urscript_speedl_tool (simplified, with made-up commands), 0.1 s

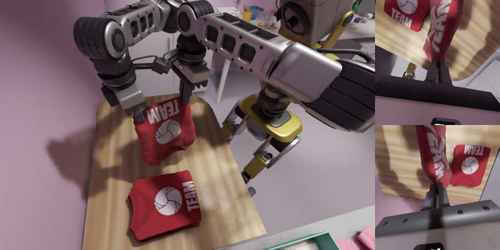R -112 349 306, 11 99 8, 52 1 -85, 7. L 9 349 379, -7 100 -4, -52 0 85, 6. Base. Camera 1455, 4 78 62, 100 -5 0

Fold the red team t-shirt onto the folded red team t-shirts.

right: speedl(in_tool([0.002, -0.012, -0.006, 0.00, 0.00, 0.00]), a=5)
right: rq_move(244)
left: speedl(in_tool([0.000, 0.000, 0.000, 0.00, 0.00, 0.00]), a=5)
left: rq_move(244)
set_base([-0.002, 0.000, -0.02])
